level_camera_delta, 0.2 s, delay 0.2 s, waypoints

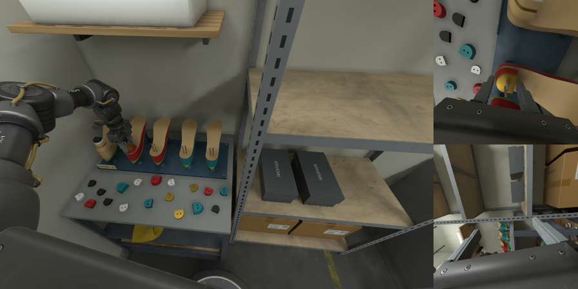R 215 773 -106, 14 -10 98, 14 99 8, 110. L -431 590 549, 0 100 0, 11 0 99, 49. Base. Camera 747, 0 73 69, 100 0 0

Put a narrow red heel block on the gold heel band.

R499500500500501500500 L500485500500500500503
